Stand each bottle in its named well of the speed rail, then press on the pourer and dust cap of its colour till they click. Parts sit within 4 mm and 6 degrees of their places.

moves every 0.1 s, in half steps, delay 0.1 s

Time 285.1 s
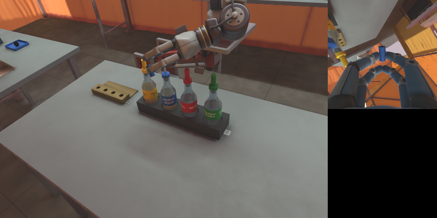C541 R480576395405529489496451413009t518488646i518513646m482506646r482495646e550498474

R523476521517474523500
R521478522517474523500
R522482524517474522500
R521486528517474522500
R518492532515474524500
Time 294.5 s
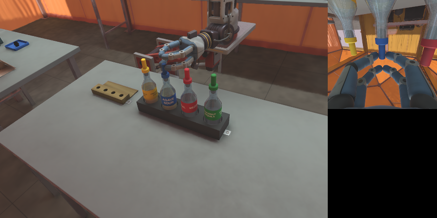C541 R489585411421499439561500421014t518485646i518515647m482507647r482493647e545496477

Rt500510496i500485494m500487493r500513493
Rt500514494i500480491m500482489r500519489
Rr500518490
Ri500481491m500482490r500518490
Rt500513495m500482491
Ri500482492
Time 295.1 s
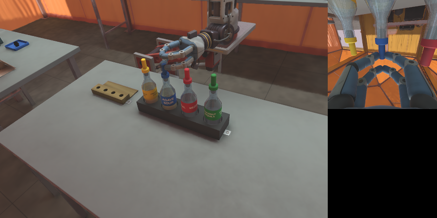C541 R489585411421499439561500421008t518488646i518512646m482505645r482495646e545496477

hold
R500496500
R500494500
R500490500
R500490500
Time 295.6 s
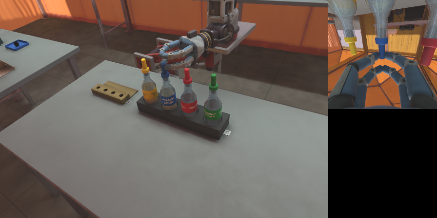C541 R489584411421499439561500421008t519488646i518512646m482505646r482495646e545495477

hold
hold
R500498500
hold
hold
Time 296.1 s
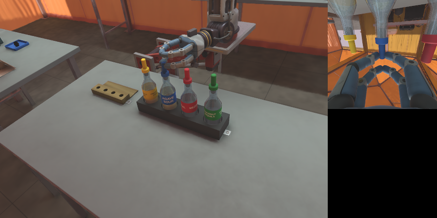C541 R489583411421499439561500421008t519488646i518512646m482505646r482495646e546494478

hold
R500500500
R500504500
R500506500
R500508500t500510496i500486494m500486493r500514493
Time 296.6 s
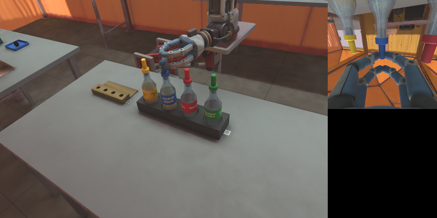C541 R489583411421499439561500421008t519488646i518512646m482505646r482495646e546495478

Rt500503499i500495498m500495498r500505498
Rt500499500i500501500m500501500r500499500
hold
Rt500499500m500501500
Ri500501500r500499500
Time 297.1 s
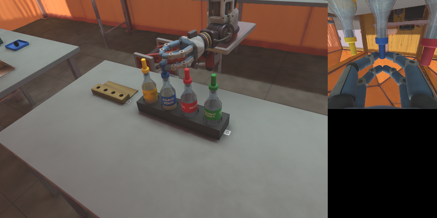C541 R489584411421499439561500421012t519486647i518514646m482507646r482493646e545495477

Rt500497500i500503500m500502500r500498500
Rt500493500i500507500m500508500r500492500
Rt500492500i500509500m500513500r500487500
Rt500495500i500507500
Rt500499500i500503500r500492500
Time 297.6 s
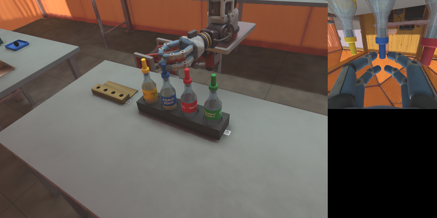C541 R489584411421499439561500421024t519480647i518520646m482514646r482487646e545495477

Ri500499500
Rm500502500
hold
hold
R512498508
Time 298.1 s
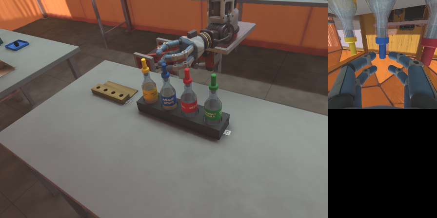C541 R489584411421499439561500421027t519479647i518522646m482521646r482479646e545495477

R527494520
R544482533
R550470537
R542466533
R527472522
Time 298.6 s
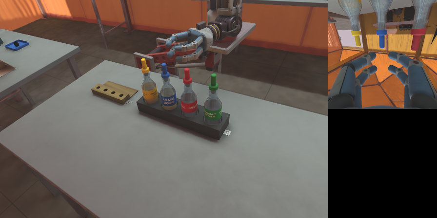C541 R499580418421499439561500421027t519479647i518522646m482522646r482479646e551491482

R514484510
hold
R500500500
hold
hold
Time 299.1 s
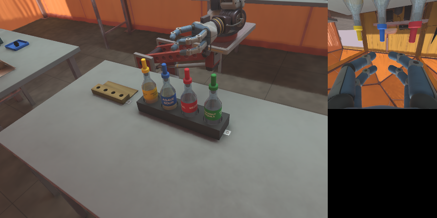C541 R501577420421499439561500421027t519479647i518522646m482522646r482479646e554488487

hold
hold
hold
hold
hold
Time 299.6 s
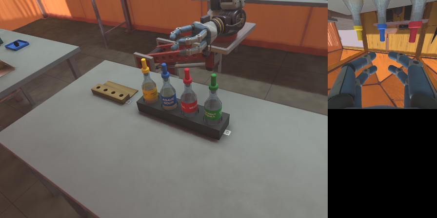C541 R501577420421499439561500421027t519479647i518522646m482522646r482479646e554488487

done
